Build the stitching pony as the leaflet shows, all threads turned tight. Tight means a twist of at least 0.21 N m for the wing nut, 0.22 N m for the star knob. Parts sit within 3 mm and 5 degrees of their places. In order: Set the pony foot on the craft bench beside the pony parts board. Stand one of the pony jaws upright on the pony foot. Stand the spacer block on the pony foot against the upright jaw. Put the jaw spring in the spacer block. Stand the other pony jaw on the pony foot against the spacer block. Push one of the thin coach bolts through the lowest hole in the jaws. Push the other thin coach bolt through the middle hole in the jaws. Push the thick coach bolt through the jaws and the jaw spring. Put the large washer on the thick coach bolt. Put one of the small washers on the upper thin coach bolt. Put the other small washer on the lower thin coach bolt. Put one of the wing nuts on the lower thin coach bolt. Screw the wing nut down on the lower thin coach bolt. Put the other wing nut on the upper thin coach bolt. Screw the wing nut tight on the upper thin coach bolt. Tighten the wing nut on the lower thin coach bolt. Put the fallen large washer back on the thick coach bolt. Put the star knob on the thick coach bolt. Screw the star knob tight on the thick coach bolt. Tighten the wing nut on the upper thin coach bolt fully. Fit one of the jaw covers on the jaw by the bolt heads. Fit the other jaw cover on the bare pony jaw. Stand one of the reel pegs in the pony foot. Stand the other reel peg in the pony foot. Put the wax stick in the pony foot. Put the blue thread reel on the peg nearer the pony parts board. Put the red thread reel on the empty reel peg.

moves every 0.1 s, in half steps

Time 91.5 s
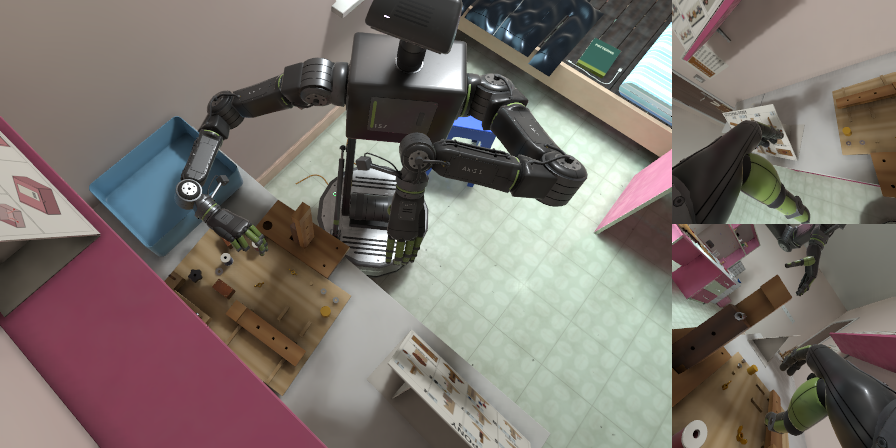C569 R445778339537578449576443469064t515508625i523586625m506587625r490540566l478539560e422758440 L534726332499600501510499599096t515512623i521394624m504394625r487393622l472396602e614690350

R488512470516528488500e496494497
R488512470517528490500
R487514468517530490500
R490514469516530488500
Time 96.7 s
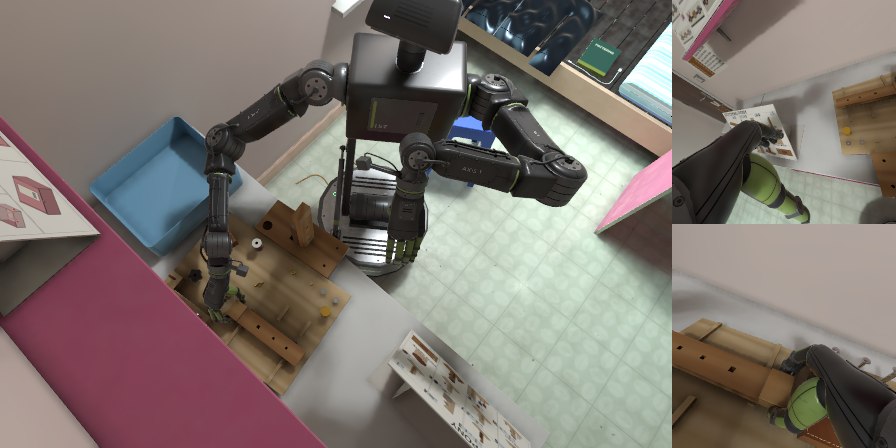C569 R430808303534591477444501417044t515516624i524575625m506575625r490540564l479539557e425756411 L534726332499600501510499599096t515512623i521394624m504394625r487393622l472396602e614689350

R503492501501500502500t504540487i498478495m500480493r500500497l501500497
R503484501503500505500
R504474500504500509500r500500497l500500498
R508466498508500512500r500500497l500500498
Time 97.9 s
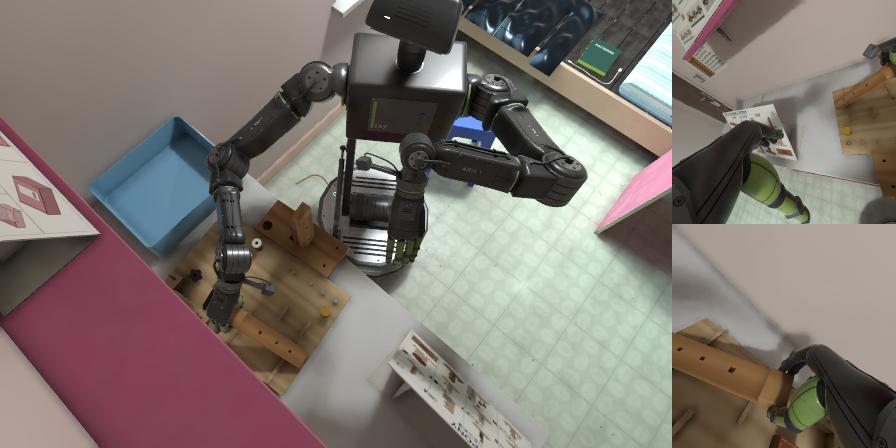C569 R435783294498600501452500412044t515517624i524575625m507575625r490542556l478541551e432747389 L534726332499600501510499599096t515512623i521394624m504394625r487393622l472396602e614689350

R522442458514482529500r500502499l500501500
R530446459512482530500
R537448461509482529500
R542450462509482529500
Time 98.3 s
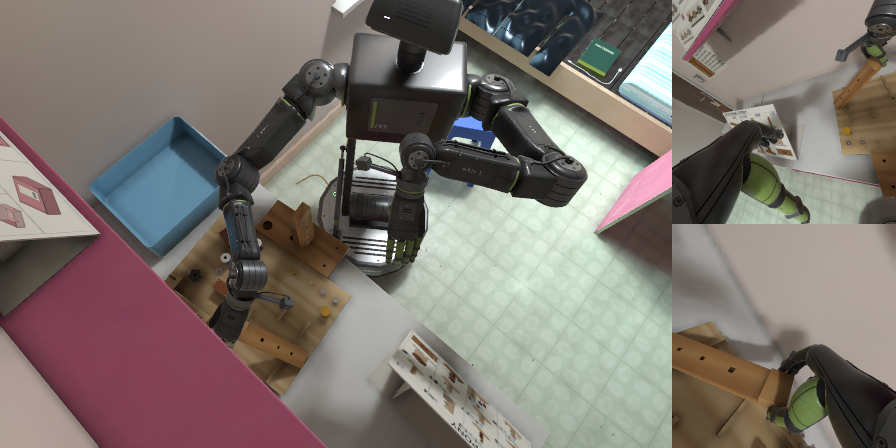C569 R439772285476597509465500406044t515517624i524575625m507575625r490543556l478542551e441740376 L534726332499600501510499599096t515512623i521394624m504394625r487393622l472396602e614689350

R543450464510482531500e548458451
R545450465508482531500
R547444469506482531500
R554440474505482529500
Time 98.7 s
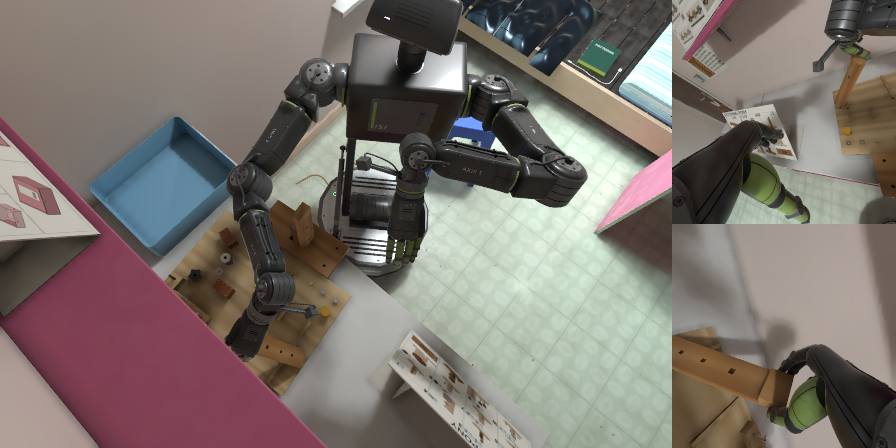C569 R448762277453588511478500402044t515516624i525575626m507575625r490543556l478542551e451732366 L534726332499600501510499599096t515512623i521394624m504394625r487393622l472396602e614689350

R559434479505480529500
R559432481503480530500
R540442505500482518500
R504460547491484495500
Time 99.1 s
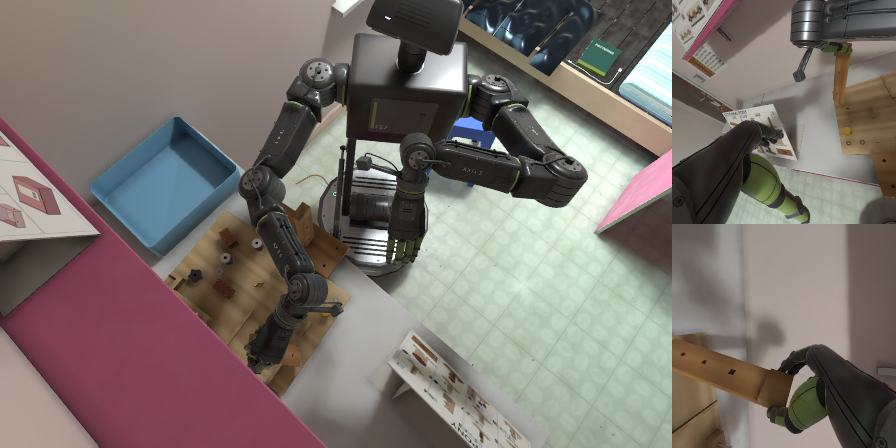C569 R458748273436577505493500400044t515516624i525575626m507575625r490543556l478542551e458725362 L535726332499600501510499599096t515512623i521394624m504394625r487393622l472396602e614689350

R474474581488486479500
R463478599488488475500
R466480596488490475500e407516579
R475484574490490478500e429508569
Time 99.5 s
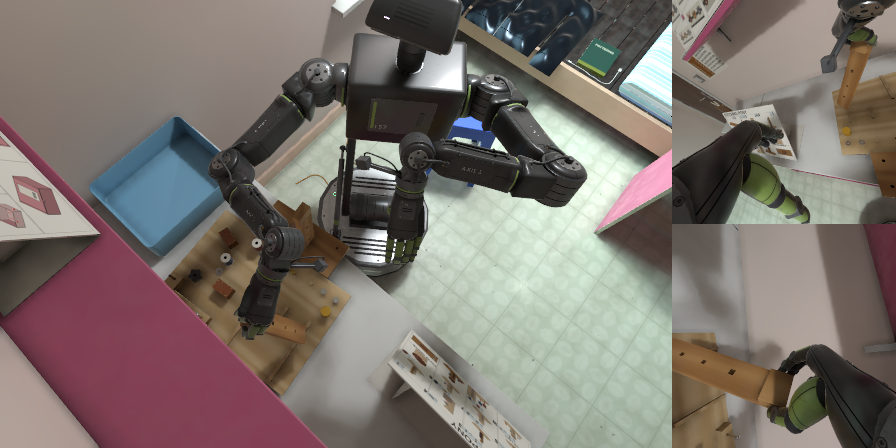C569 R453744291449585491502490400044t515516624i525575626m507575625r490543556l478542551e436730377 L534726333499600501510499599096t515512623i521394624m504394625r487393622l472396602e614689350

R487488548494494483500
R498494523498498490500
hold
hold
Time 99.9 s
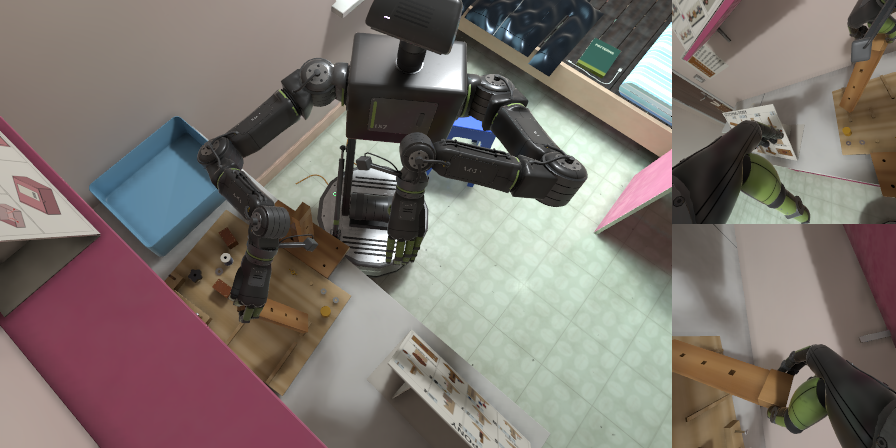C569 R451743296456589487504487401044t515516624i525575626m507575625r490543556l478542551e430731384 L534726332499600501510499599096t515512623i521394624m504394625r487393622l472396602e614690350

hold
hold
R502494504
R502494504t505540486m498480494
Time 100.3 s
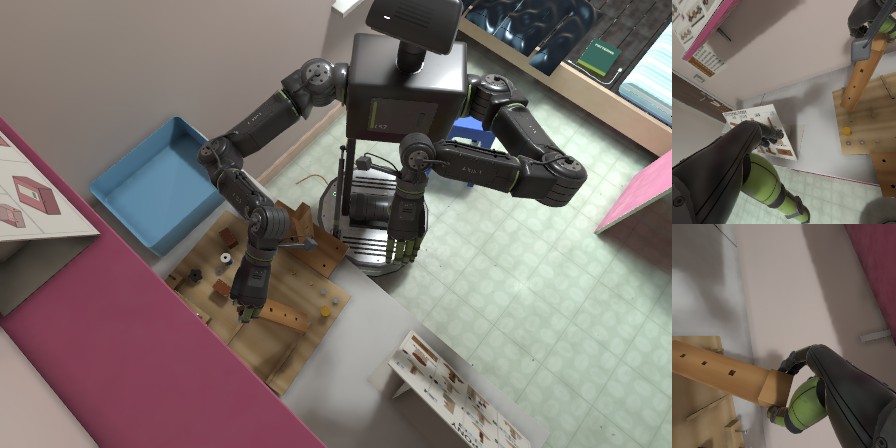C569 R451743297456589487504487401044t515516624i525575626m507575625r490543556l478542551e430731384 L534726332499600501510499599096t515512623i521394624m504394625r487393622l472396602e614689350

R502494504
hold
hold
hold
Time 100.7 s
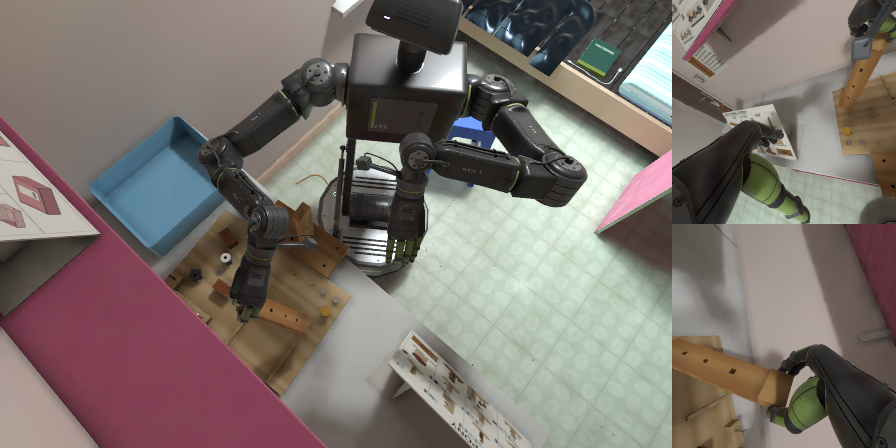C569 R451743297456589487504487401044t516516624i524575626m506575625r490543556l478542551e430731384 L534726332499600501510499599096t515512623i521394624m504394625r487393622l472396602e614689350

B500504497
B500511491
B501520483
B502529475
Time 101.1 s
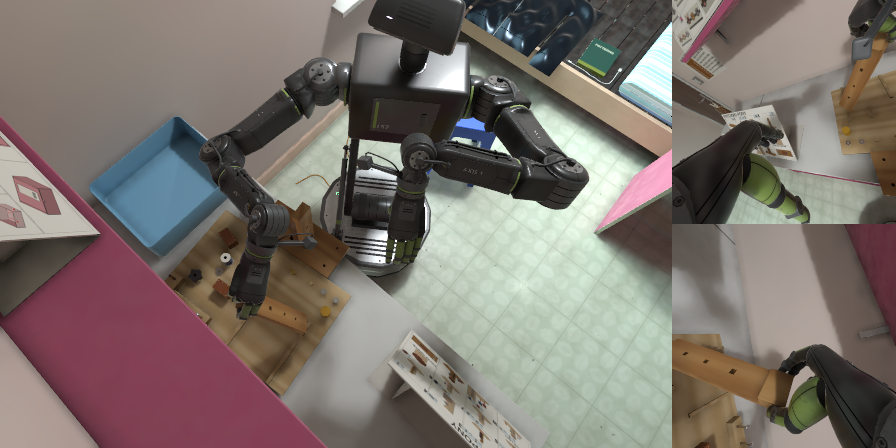C569 R451743299456589488501487401044t516517624i524575626m506575625r490543556l478542551e433731386 L535726332500600501513499599096t515512623i521394624m504394625r487393622l472396602e616690348

B502538467
B502546461
B503553456
B504558451
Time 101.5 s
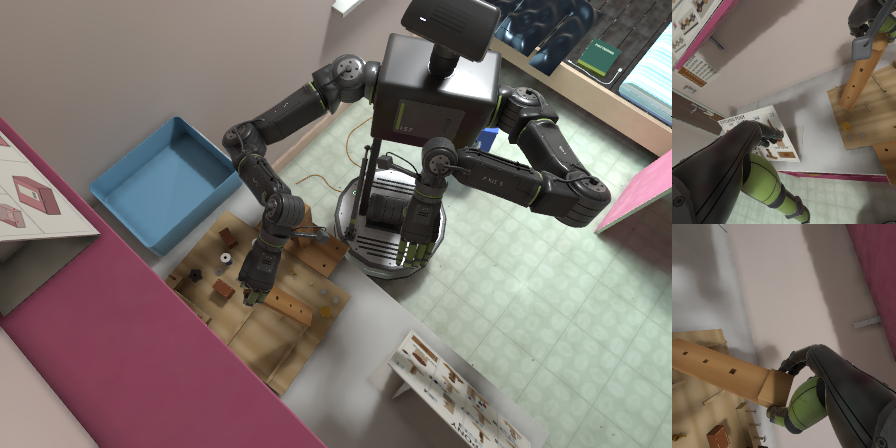C569 R455742307454589493490487401044t516517624i524575626m506575625r490543556l478542551e447731396 L543726331499600501524499597096t515512623i521394624m504394625r487393622l472396602e625690337

B505562447
B505565444
B505568442
B505568442
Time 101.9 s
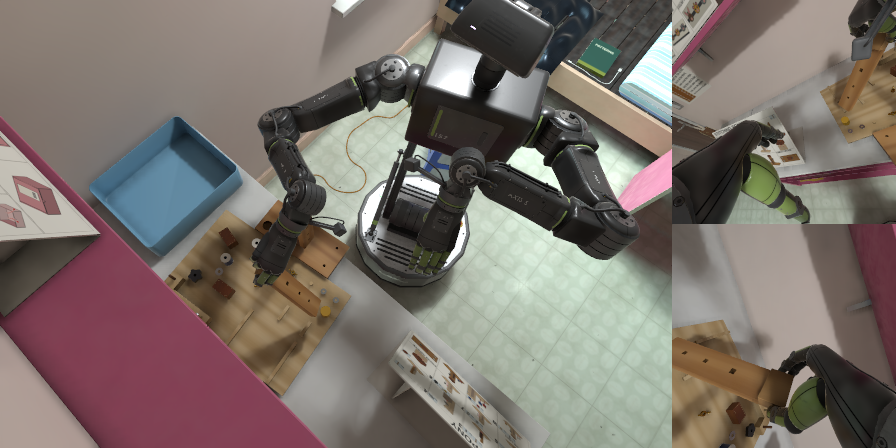C569 R462743318454589501473487404044t516517624i524575626m506575625r490543556l478542551e469731407 L552726327500600501540499592096t515512623i521394624m504394625r487393622l472396602e634690320

Rt503540487m500481494 B506568442
B505566444
B505562447
B504558450
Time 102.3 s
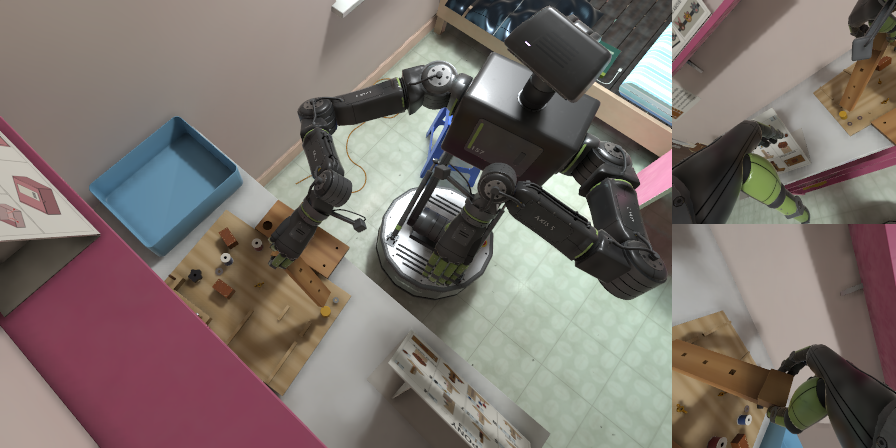C569 R472742328455589509458487410044t516516624i524575626m507575625r490543556l478542551e493731415 L562726321500600501555499584096t515512623i521394624m504394625r487393622l472396602e640690301

B504553454
B503547460
B502540466
B501531474
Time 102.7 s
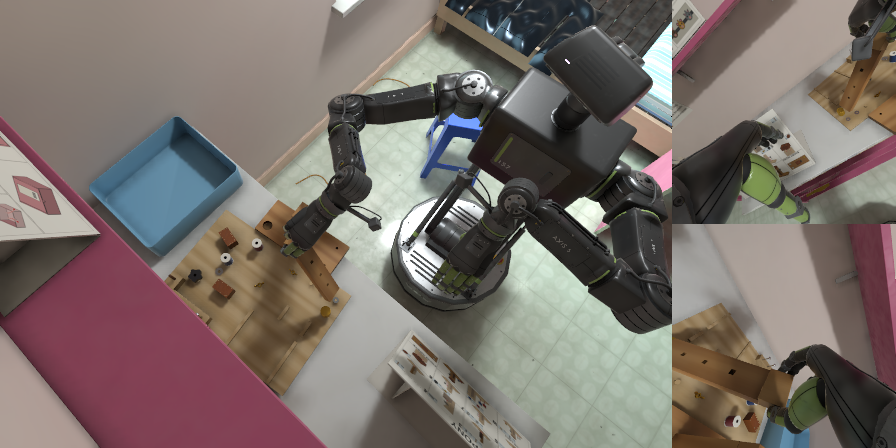C569 R479742334456589515447487416044t516516624i524575626m507575625r490543556l478542551e511731418 L568726316500600501565499576096t515512623i521394624m504394625r487393622l472396602e643689286

B501522481
B501513489
hold
hold
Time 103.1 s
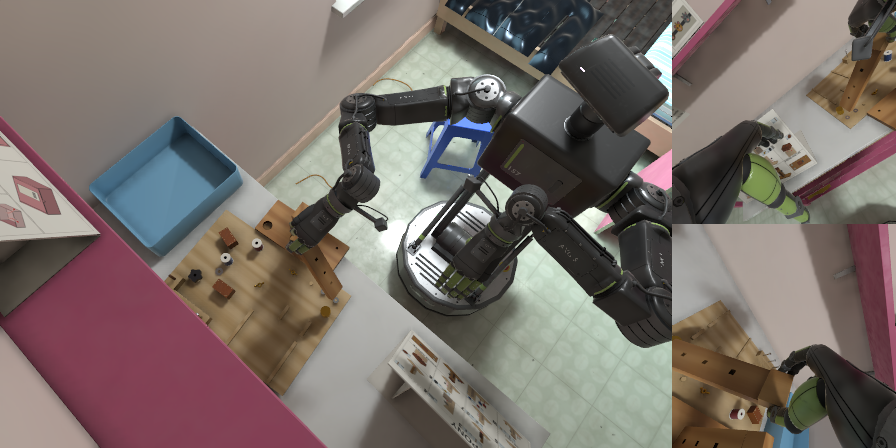C569 R482742336457589516444487418044t516516624i524575626m507575625r490543556l478542551e517731419 L570726314500600501568499574096t515512623i521394624m504394625r487393622l472396602e644689282

hold
hold
hold
hold
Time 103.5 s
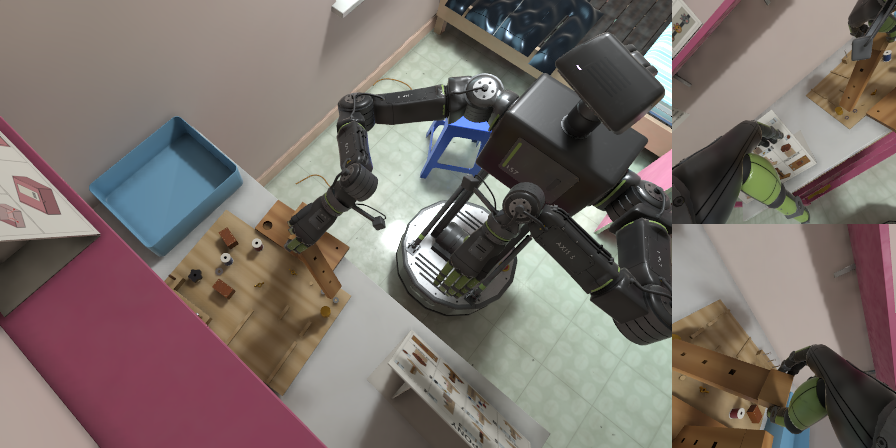C569 R481743337457589516444487418044t516516624i524575626m507575625r490543556l478542551e517731419 L569726315500600501568499574096t515512623i521394624m504394625r487393622l472396602e644689282

hold
hold
hold
R504470518504494502500
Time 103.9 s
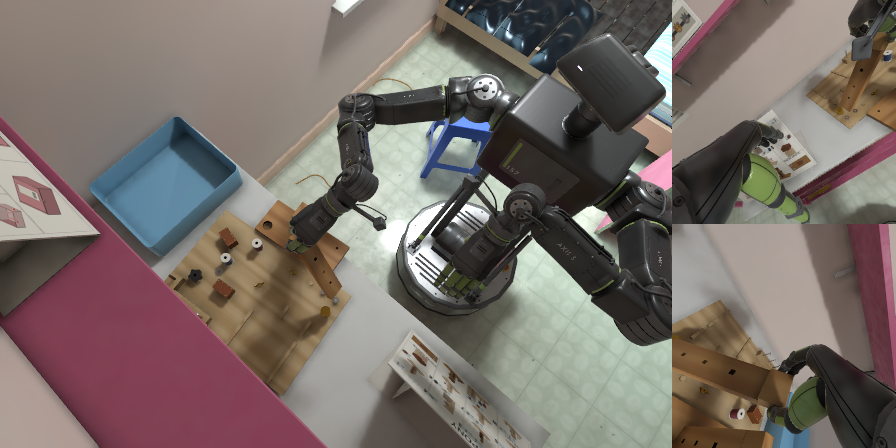C569 R481743336457589516444487418044t516516624i524575626m507575625r490543556l478542551e517731419 L569726315500600501568499574096t515512623i521394624m504394625r487393622l472396602e644689282

R505442537508486502500
R505422550512482504500
R506414557513478505500
R506408562515476506500
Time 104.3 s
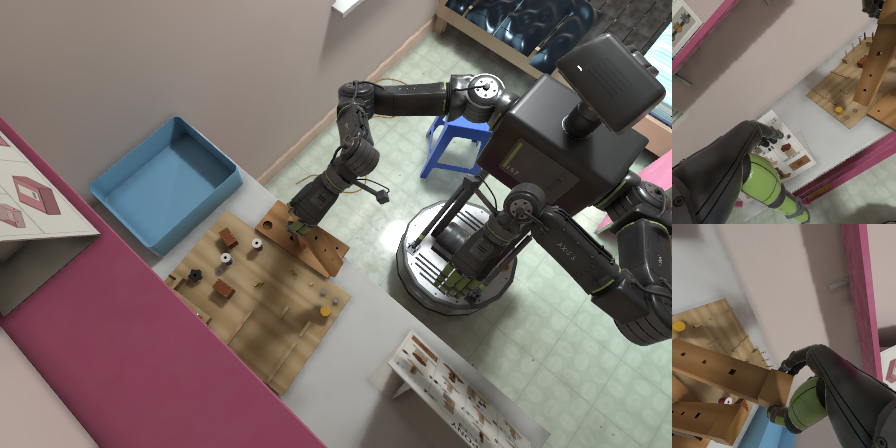C569 R481728346452586517455493411044t516517624i524575626m507575625r490543556l478542551e516724425 L569726315500600501568499574096t515512623i521394624m504394625r487393622l472396602e644689282

R505412566520476506500
R505418566521474507500
R505428566521472507500
R505446568523472508500
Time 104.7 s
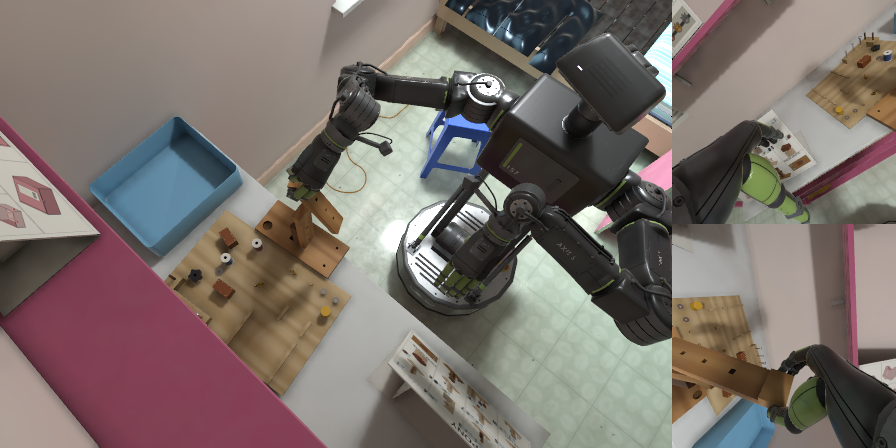C569 R481711360444581519474505404044t516517624i524575626m507575625r490543556l478542551e516716431 L569726315500600501568499574096t515512623i521394624m504394625r487393622l472396602e644689282

R503470567524474510500
R493508564523480512500
R481546558520488513500
R468574544513498514500
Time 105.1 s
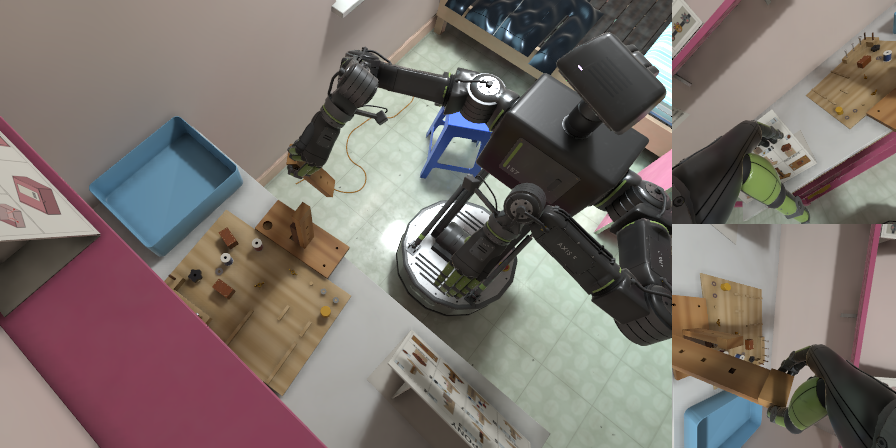C569 R479712374434572522488519403044t516517624i524575626m507575625r490543556l478542551e519717443 L569726315500600501568499574096t515512623i521394624m504394625r487393622l472396602e644690282

R459586530504508514500
R457590518496518512500
R459586510489526512500e517516541
R463576505484528514500
